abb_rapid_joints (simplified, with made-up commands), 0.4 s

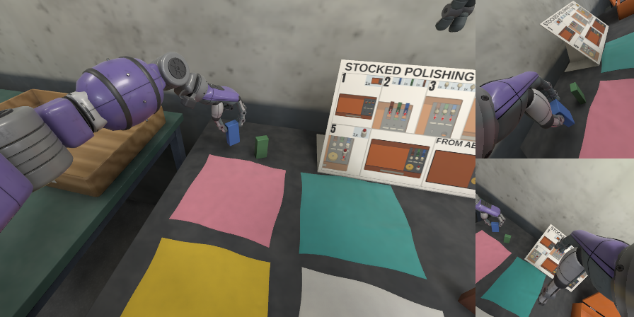R joints 149 52 -75 106 -92 99 -127, 490 -197 399, 0 0 -100, 100 0 0, 96, tips 15 -12 123, 23 106 124, 6 106 125, -10 40 66. L joints 105 32 -72 59 100 -50 -35, 701 122 108, 14 -16 -98, -62 75 -21, 30, tips 15 -23 124, 24 -68 126, 7 -68 125, -10 -42 57. Torso joints 389. Base. Head 10 42. Camera 182 14 455, 73 13 -67, 17 -98 0
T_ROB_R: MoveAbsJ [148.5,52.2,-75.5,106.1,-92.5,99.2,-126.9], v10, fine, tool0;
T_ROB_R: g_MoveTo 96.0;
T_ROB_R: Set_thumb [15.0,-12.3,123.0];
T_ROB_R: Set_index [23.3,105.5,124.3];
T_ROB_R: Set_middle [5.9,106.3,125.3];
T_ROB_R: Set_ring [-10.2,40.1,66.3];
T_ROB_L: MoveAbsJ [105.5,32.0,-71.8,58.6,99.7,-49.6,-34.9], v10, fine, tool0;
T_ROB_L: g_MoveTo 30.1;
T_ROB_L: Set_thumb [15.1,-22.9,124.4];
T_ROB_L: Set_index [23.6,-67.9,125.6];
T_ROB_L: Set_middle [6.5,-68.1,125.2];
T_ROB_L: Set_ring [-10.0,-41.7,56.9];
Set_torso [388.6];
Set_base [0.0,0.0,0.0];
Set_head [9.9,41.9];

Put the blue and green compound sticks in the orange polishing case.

T_ROB_R: Set_thumb [14.9,-12.0,123.1];
T_ROB_R: Set_index [22.6,105.6,124.3];
T_ROB_R: Set_middle [5.4,106.3,125.3];
T_ROB_R: Set_ring [-10.2,40.1,66.2];
T_ROB_L: MoveAbsJ [109.9,46.4,-75.8,85.8,84.6,-47.4,-2.5], v300, fine, tool0;
T_ROB_L: g_MoveTo 15.1;
T_ROB_L: Set_thumb [17.0,-41.9,119.6];
T_ROB_L: Set_index [22.6,-57.8,123.0];
T_ROB_L: Set_middle [6.2,-59.6,122.4];
T_ROB_L: Set_ring [-9.9,-41.4,57.0];
Set_base [-0.4,0.0,0.0];
